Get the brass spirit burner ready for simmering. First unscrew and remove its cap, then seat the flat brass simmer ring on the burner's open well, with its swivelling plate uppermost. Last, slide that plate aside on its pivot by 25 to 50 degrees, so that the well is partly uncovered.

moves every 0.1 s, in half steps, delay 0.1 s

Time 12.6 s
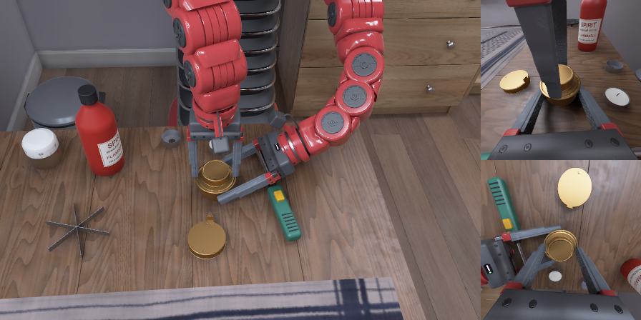C550 R498665378500600500400500500061e476575419 L498673378414545476473500596063e559613435

R500498503500616500500
R500498503500620500500
R500498503500622500500e502510499
R500496503500624500500
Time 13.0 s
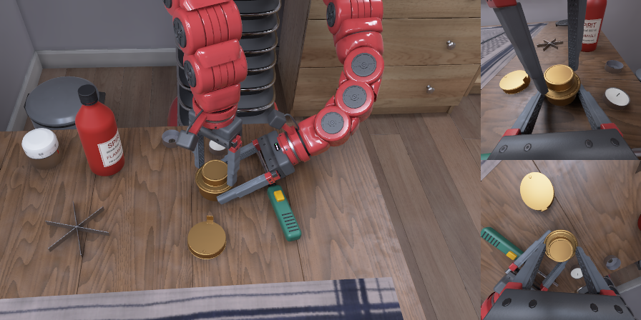C550 R498665378500600500421500562061e477575419 L497673378414545476473500596063e558613435

R500498503500624500500
R500498503500624500500
R501496502500622500500
R501496502500622500500
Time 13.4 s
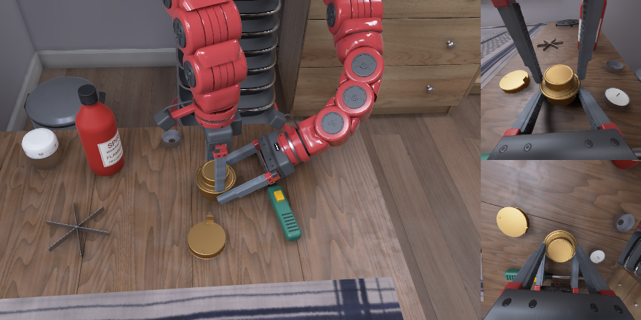C550 R498665378500600500482500598061e476576419 L497673378414545476473500596063e558613435

R500496503500622500500
R500498503500622500500
R500498503500622500500
R500498503500620500500
